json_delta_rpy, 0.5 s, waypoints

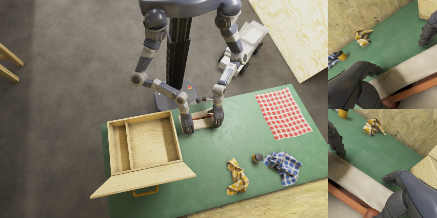R 533 -90 876, 3 14 -99, 100 -1 3, 96, tips 15 -12 123, 21 106 124, 4 106 125, -13 106 121, -28 104 102. L 533 72 876, 3 -14 -99, -100 1 -4, 96, tips 15 13 123, 21 -106 124, 4 -106 126, -13 -107 122, -28 -103 103. Base. Camera 859 -351 2060, -38 9 -92, 24 97 0

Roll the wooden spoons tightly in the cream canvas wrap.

{"right": {"position": {"x": -0.1, "y": 0.2, "z": -7.4}, "rotation": {"roll": 0.0, "pitch": -0.2, "yaw": 0.5}, "thumb": {"thumb_x": -0.1, "thumb_y": 0.5, "thumb_z": 0.4}, "index": {"index_x": -0.1, "index_y": 0.2, "index_z": 0.4}, "middle": {"middle_x": 0.0, "middle_y": -0.4, "middle_z": -0.1}, "ring": {"ring_x": 0.1, "ring_y": 0.2, "ring_z": 0.0}, "little": {"little_x": 0.3, "little_y": 0.5, "little_z": 0.6}}, "left": {"position": {"x": -0.1, "y": 0.0, "z": -7.3}, "thumb": {"thumb_x": 0.7, "thumb_y": -0.5, "thumb_z": 0.1}, "index": {"index_x": -0.1, "index_y": 0.0, "index_z": 0.2}, "middle": {"middle_x": 0.1, "middle_y": -0.2, "middle_z": 0.0}, "ring": {"ring_x": 0.1, "ring_y": 0.5, "ring_z": -0.6}, "little": {"little_x": -0.3, "little_y": -1.7, "little_z": -1.2}}, "base": {"forward": -0.2, "left": 0.0, "turn_left": 0.0}}
